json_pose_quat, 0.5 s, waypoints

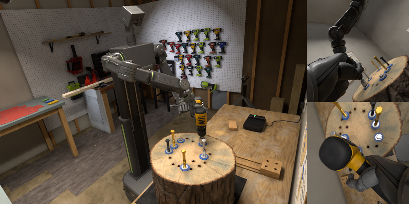R 649 -42 1094, 82 43 -37, -20 -40 -90, 6, tips 28 27 94, 20 54 86, 4 36 75, -8 30 70, -24 43 68. L 483 -35 1037, 55 -61 -57, -38 43 -82, 0, tips 29 -55 86, 17 -35 54, 5 -34 54, -8 -32 49, -18 -31 46. Base. Camera 1113 -817 1566, -69 61 -38, 70 71 -12
{"right": {"position": [0.649, -0.042, 1.094], "rotation": [0.438, -0.758, 0.333, -0.351], "gripper": 0.006, "thumb": [0.028, 0.027, 0.094], "index": [0.020, 0.054, 0.086], "middle": [0.004, 0.036, 0.075], "ring": [-0.008, 0.030, 0.070], "little": [-0.024, 0.043, 0.068]}, "left": {"position": [0.483, -0.035, 1.037], "rotation": [0.168, -0.317, 0.828, -0.432], "gripper": 0.000, "thumb": [0.029, -0.055, 0.086], "index": [0.017, -0.035, 0.054], "middle": [0.005, -0.034, 0.054], "ring": [-0.008, -0.032, 0.049], "little": [-0.018, -0.031, 0.046]}, "base": [0.000, 0.000, 0.000]}

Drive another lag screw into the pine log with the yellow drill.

{"right": {"position": [0.645, -0.043, 1.097], "rotation": [0.433, -0.766, 0.334, -0.338], "gripper": 0.000, "thumb": [0.026, 0.068, 0.074], "index": [0.015, 0.037, 0.045], "middle": [0.003, 0.036, 0.042], "ring": [-0.009, 0.034, 0.039], "little": [-0.020, 0.034, 0.038]}, "left": {"position": [0.482, -0.035, 1.037], "rotation": [0.164, -0.315, 0.829, -0.433], "ring": [-0.008, -0.032, 0.050], "little": [-0.017, -0.032, 0.046]}}
